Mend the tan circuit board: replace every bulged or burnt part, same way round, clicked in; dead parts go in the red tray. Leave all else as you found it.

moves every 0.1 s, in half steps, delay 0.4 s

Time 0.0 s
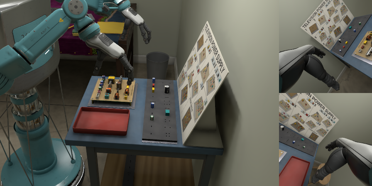C534 R483605431500600500594500465096t515488623i521606624m504606625e406589400 L498620538500600500406500535096t515512623i521394624m504394625e455605609

hold
Rm500498500
Ri498500500m500481499
Ri496500500m500456485
Ri495500500m501444462
Rm502457456
Ri498500500m502481467
Rm501495486
Rm501498493
Ri499499500m500500495
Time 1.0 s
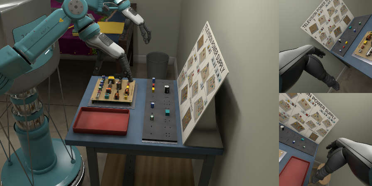C534 R483605431500600500594500465077t515488623i517605624m505554601e406589400 L498620538500600500406500535096t515512623i521394624m504394625e455605609

R496510504500502500500t500506501i499494501
R489526508500504500500t500511501i500489501
R478550515500508500500t500512501i500486501
R468570525500514500500t500513500i500487500
R464582529500516500500t500512500i500487500
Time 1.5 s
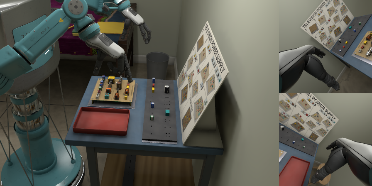C534 R483606431500600500594500465071t515488623i515604624m506543575e406589400 L498620538500600500406500535096t515512623i521394624m504394625e455605609

R464584529500516500500t500513500i500488500
R468572525500514500500t500513500i500487500
R476552518500510500500t500512500i500488500
R487530510t500510500i500488500
R496512504t500509500i500488500
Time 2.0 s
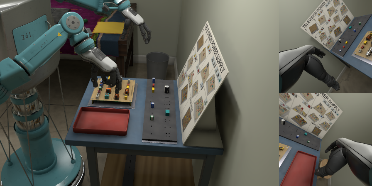C534 R476622437500600500590500456042t515507624i515584625m506544574e403597401 L498620538500600500406500535096t515512623i521394624m504394625e455605609

Rt500509500i500489500
Rt500510500i500495500
Rt500502500
Rt500507498i501491497m500500499
Rt500502500i500498500m500500501
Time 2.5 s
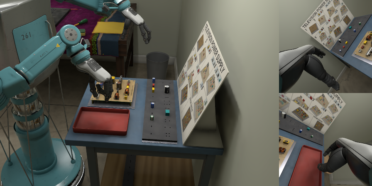C534 R471631440501600500587499450017t515523624i515566626m506544574e400604402 L498620538500600500406500535096t515512623i521394624m504394625e455605609

Rt500504500m500500501
Rm500500501
Rt500506499i501495499m500500499 B500499503
Rt500501500i500501500m500500499 B500495513
Rm500499500 B499490528
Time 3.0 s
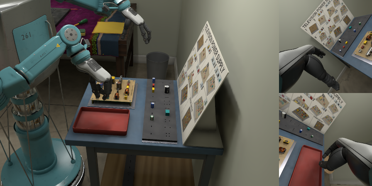C534 R471631440500600500587500451005t515531624i516558625m506544574e400604402 L498620538500600500406500535096t515512623i521394624m504394625e455605609

Rm500500501 B499485542
B499481554
B500477563
B500475568
B499475569
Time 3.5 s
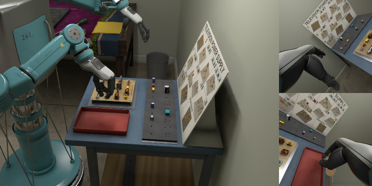C534 R475631444500600500590500456003t515534624i516560625m506543574e404604402 L495620544500600500404500529096t515512623i521394624m504394625e450605611

B499476567
B500478561
B500481552
B499486541
B499491527
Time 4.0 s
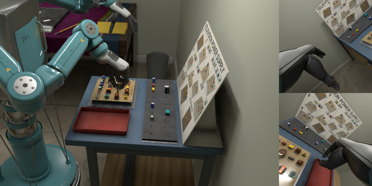C534 R486631461500600500598500479004t515533624i516561625m506544575e427604403 L481620562500600500400500505096t515512623i521394624m504394625e421605617

B500496511
hold
hold
hold
hold
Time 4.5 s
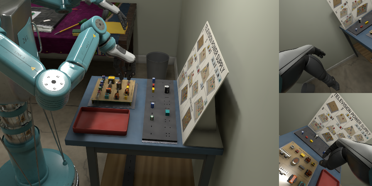C534 R490631473500600500600500495004t515533624i516561625m506544575e443604407 L469620573500600500401500489096t515512623i521394624m504394625e399605616

hold
hold
R501522499
R500542497
R500552494
R502546496
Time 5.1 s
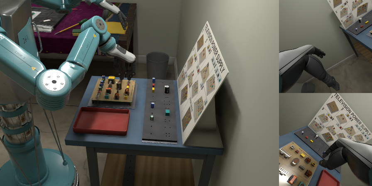C534 R490631473500600500600500495004t515533624i516561625m506544575e443604407 L470620573500600500401500489096t515512623i521394624m504394625e399605616

R501532499
R500516500
R500506500
hold
hold
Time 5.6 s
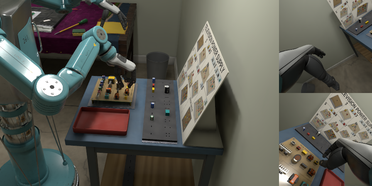C534 R491641472500600500600500495004t515533624i516561625m506544575e440608406 L470620573500600500401500489096t515512623i521394624m504394625e399605616

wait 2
R500506500
R500516500
R499528501
R499532501
R500528500
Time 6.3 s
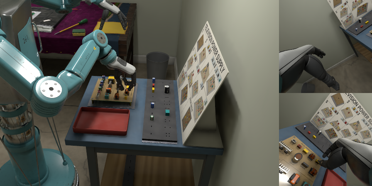C534 R491643472500600500600500495004t515533624i516561625m506544575e440609406 L470620573500600500401500489096t515512623i521394624m504394625e399605616

R500522500t500503500i500498500
R500514500t500505500i501495500
R500508500
Rt500504500i501495500
Rt500502499i500497499m500500499
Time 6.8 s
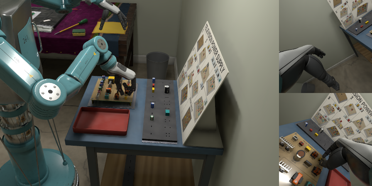C534 R491649472500600500600500495004t515533624i516561625m506544575e438612406 L470620573500600500401500489096t515512623i521394624m504394625e399605616

Rt501507498i501492497m500500497
Rt501512495i502487494
Rt501513495i502486494m500500497
R500498500t501514495i502486495m500500497
R500494500t501513496m500500497
R500490500m500500497
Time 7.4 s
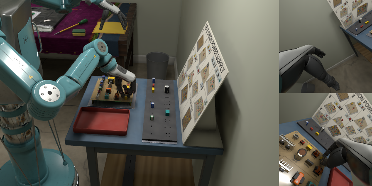C534 R491651472500600500600500495000t515537624i516557625m506544573e437612406 L470620573500600500401500489096t515512623i521394624m504394625e399605616

R500486500m500500497
R500480500
R500468500m500500497e513482499
R496458487
R489456466
R482468437500502503500m500500497
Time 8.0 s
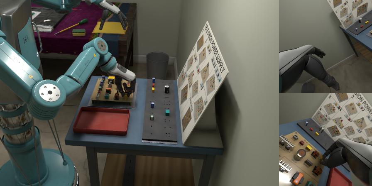C534 R491650472500600500600500495000t515537624i516556625m506544568e438612406 L470620573500600500401500489096t515512623i521394624m504394625e399605616

R474484415
R472508413
R477530430
R485544456500500500500
R495546480
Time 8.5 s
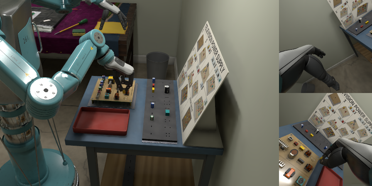C534 R488640465500600500600500494000t515537624i516556625m506544565e437607399 L470620573500600500401500489096t515512623i521394624m504394625e399605616

R500534494
R500516500
hold
hold
R500514500
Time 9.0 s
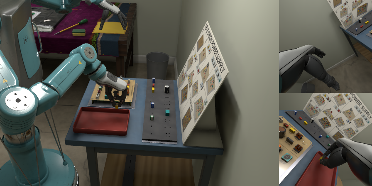C534 R484648450500600500600500494000t515537624i516556625m506544563e426606385 L470620573500600500401500489096t515512623i521394624m504394625e399605616

R500528500
R500528500e497504500
R500520500t501510496i502490496m500501499
R500512500t500503499i500497499m500501500
R500508500t500499500i500501500m500499500
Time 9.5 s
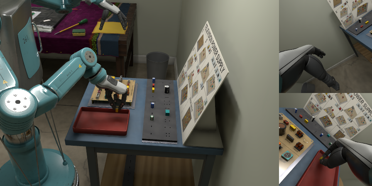C534 R484651450500600500600500494000t515537624i516556625m506544563e425607386 L470620573500600500401500489096t515512623i521394624m504394625e399605616

Rt500499500i500501500m500499501
Rt500498500i500502500
Rt500498500i499502500
Rt500494500i499506500m500500501
Ri499506500m500500504
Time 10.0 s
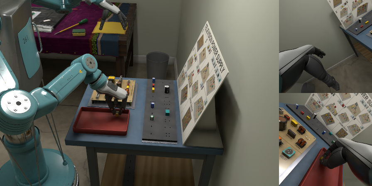C534 R484656450500600500600500494000t515536624i516557625m507545563e425608386 L470620573500600500401500489096t515512623i521394624m504394625e399605616

hold
Rm500498505
R500498500m500500506
R500482500t500499500
R501462501t500502500i500497500m499501505
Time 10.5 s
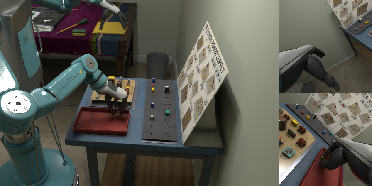C534 R484656450500600500600500494007t515531624i515562625m507544565e424608386 L470620573500600500401500489096t515512623i521394624m504394625e399605616

R510446513i501497499m499500502
R523442527t501507498i501492498m500500499
R543460550t501500500i500499500m500500501
R561484572t500503499i500496499m501500500
R569498584t500507498i501493498m500500498
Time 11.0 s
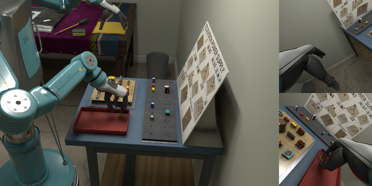C534 R484652450500600500600500494010t515529624i515564626m507544573e425607386 L470620573500600500401500489096t515512623i521394624m504394625e399605616

R570500585t500498501i500501501m500500501e556500590
R570500585t500499501i500501501m500500501
R570500585t500502500i500498500m500500499
R568502582t500498501i500502501m500500501
R565502576
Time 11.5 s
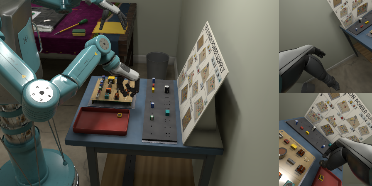C534 R496644464499600500600501494001t515535623i516557624m507543573e438608401 L470620573500600500401500489096t515512623i521394624m504394625e399605616

R551500562i499505501
R536500543
R521504522
R510506507
R501506501
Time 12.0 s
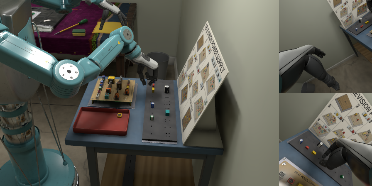C534 R514644486499600500600501494002t515534624i516559626m507543574e449605426 L470620573500600500401500489096t515512623i521394624m504394625e399605616

hold
hold
hold
hold
R500516497
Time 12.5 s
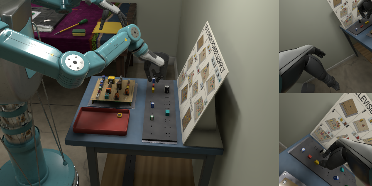C534 R519645492499600500600501494005t515532625i515561626m506543575e451603434 L470620573500600500401500489096t515512623i521394624m504394625e399605616

R502530496
R500538497
R500536500
R500530500
R500520500t500504500i501497500
R500512500t500506500i501495500
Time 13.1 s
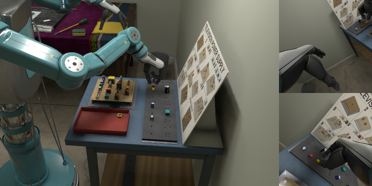C534 R519648491500600500600500494005t515532625i515561626m506543575e450605434 L470620573500600500401500489096t515512623i521394624m504394625e399605616

R500508500t500506500i501495500
Rt500506500i500494500
Rt500503499i500497499
Rt501506497i501493497m500500498
Rt501509496i502490496m500500497
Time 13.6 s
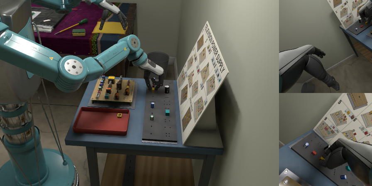C534 R519655491500600500600500494001t515535625i516559626m506543575e449607435 L470620573500600500401500489096t515512623i521394624m504394625e399605616

Rm500500497
R500492500t501510497m500500497
R500476500m500500497e507486493
R500458500m500500497e510478490
R500446500
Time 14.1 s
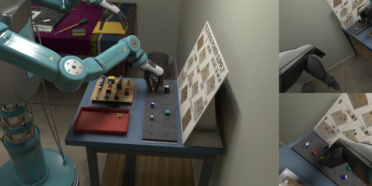C534 R519655491500600500600500494000t515537624i516556625m507543573e449608435 L470620573500600500401500489096t515512623i521394624m504394625e399605616

R490444493m500500497
R472448480499500499500
R450464465
R432484452m500500497
R422496445
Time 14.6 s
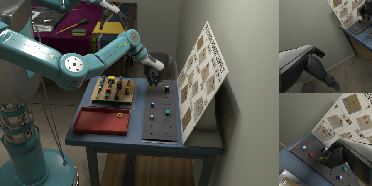C534 R519648491500600500600500494000t515538624i516557626m507544569e450604434 L470620573500600500401500489096t515512623i521394624m504394625e399605616

R418502443e469514422
R423510446m500501498
R433522453
R453532468
R476538484
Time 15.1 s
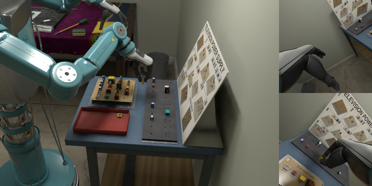C534 R505639482501600500600499494000t515538624i516557626m507544565e447606419 L470620573500600500401500489096t515512623i521394624m504394625e399605616

R496534496
R501520501
R500510500
hold
hold
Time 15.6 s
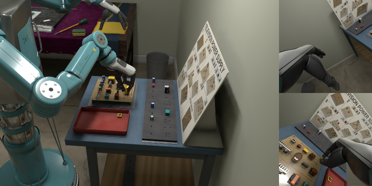C534 R491645472501600500600499494000t515538624i516557626m507545563e439610406 L469620573500600500401500489096t515512623i521394624m504394625e399605616

hold
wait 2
R500504503501506501500
R500508503501512501500
R501508501
R503506500500504500500
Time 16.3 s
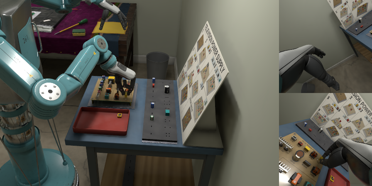C534 R491648471501600500600499494000t515538624i516557626m507545563e438611406 L470620573500600500401500489096t515512623i521394624m504394625e399605616

R500504500
R499504501
R497502500
R497502500
R497500500
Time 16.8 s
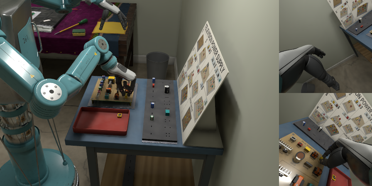C534 R491650472500600500599500488000t515538624i516557626m507545563e438612407 L470620573500600500401500489096t515512623i521394624m504394625e399605616

R497500500
R500502500
hold
hold
hold
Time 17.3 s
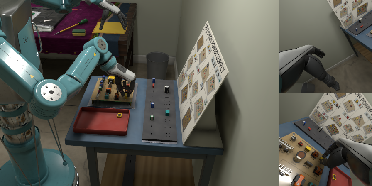C534 R490650472500600500599500488000t515538624i516557626m507545563e438613407 L470620573500600500401500489096t515512623i521394624m504394625e399605616

R500504500
hold
R500504500
hold
hold
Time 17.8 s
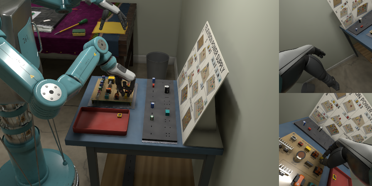C534 R490650472500600500599500488000t515538624i516557626m507545563e438613407 L470620573500600500401500489096t515512623i521394624m504394625e399605616

R501500499
R501496499500498500500
R501496499
R501496499
hold
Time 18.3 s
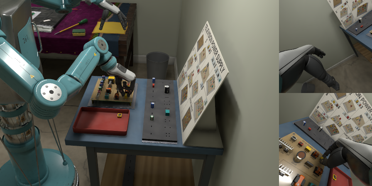C534 R491650472500600500599500488000t515538624i516557626m507545563e438613407 L469620573500600500401500489096t515512623i521394624m504394625e399605616

R500502500
R500504500t502508498
R500504500
R499502501
R496502501
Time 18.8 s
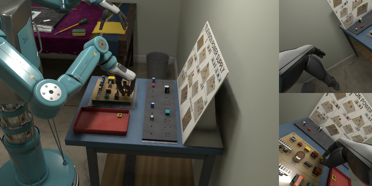C534 R491650472500600500599500489000t515538624i516557626m507545563e438612407 L470620573500600500401500489096t515512623i521394624m504394625e399605616

R494500500
R494500500
R499502501
R503502500
hold
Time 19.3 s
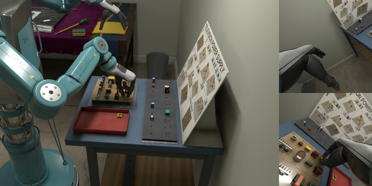C534 R490650472500600500599500489000t516537624i516557626m507545563e438613407 L470620573500600500401500489096t515512623i521394624m504394625e399605616

hold
hold
R500504500t502515494i503484493m500500501
R500508500t503524489i504475488
R500510500t503526488i504474487
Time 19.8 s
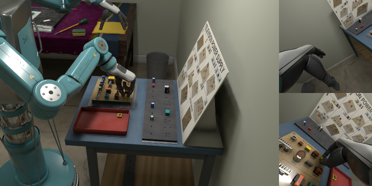C534 R491650472500600500599500489000t516537624i516557626m507545563e438613407 L470620573500600500401500489096t515512623i521394624m504394625e399605616

R499512501m500500499
R499514501
R500516500t504525489
R500516500
hold
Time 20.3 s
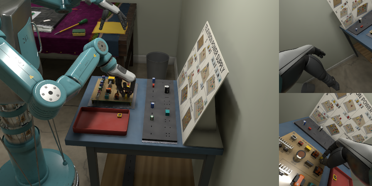C534 R491651472500600500599500489000t515538624i517556625m507545564e438613407 L469620573500600500401500489096t515512623i521394624m504394625e399605616

hold
R500508500
R500504500t504519492i503480491
R500502500t501507498i501493498
R500500500t500499500i500501500
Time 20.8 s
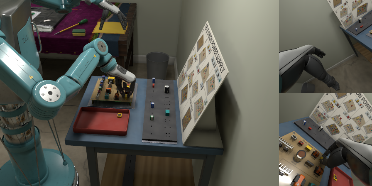C534 R491651472501600501599499489000t515538624i517556625m507545563e437613407 L469620573500600500401500489096t515512623i521394624m504394625e399605616

R500496500t500499500
R500496500t500499500i500502500
R500496500t500498500i500502500
hold
hold
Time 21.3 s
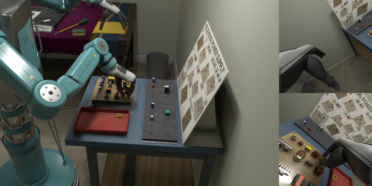C534 R491651472500600500599500489000t515536624i517557626m507545563e438613407 L470620573500600500401500489096t515512623i521394624m504394625e399605616

R500500500m500499504
Ri499501500
R500490500t500499500m500499508
R500474500e510486499
R487462501t500496500i499503500e511482495
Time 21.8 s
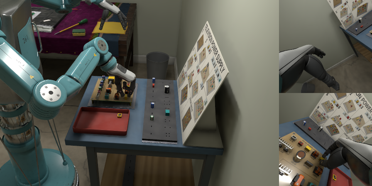C534 R491650472500600500599500489003t514534624i517559625m507545563e438613407 L470620573500600500401500489096t515512623i521394624m504394625e399605616

R467458501500498500500t501497500m500500502
R443468502500494500500m499500502
R426484504500494500500m499500502
R428500503499494501500m500500502
R443504502499496501500
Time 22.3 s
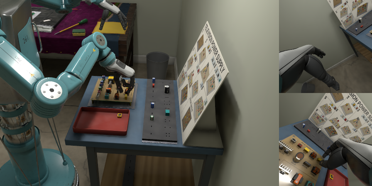C534 R489645472500600500599500489005t514532624i515561626m507543571e439611407 L470620573500600500401500489096t515512623i521394624m504394625e399605616

R465506501m500500501
R484508501501498501500
R497506500
hold
hold
